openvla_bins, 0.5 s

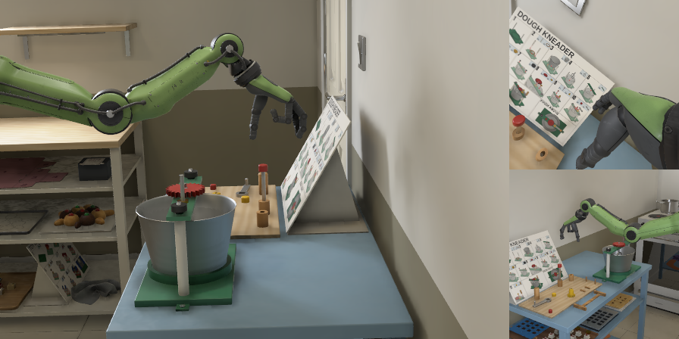R 49 -83 1693, 3 97 24, 100 -5 8, 89, tips 15 -5 125, 24 99 126, 6 99 125, -10 40 66. Base. Camera 571, -3 -97 -24

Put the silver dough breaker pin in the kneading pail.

112 117 200 126 88 118 129 128 139 128 128 118 128 128 114 128 128 128 128 128 128 128
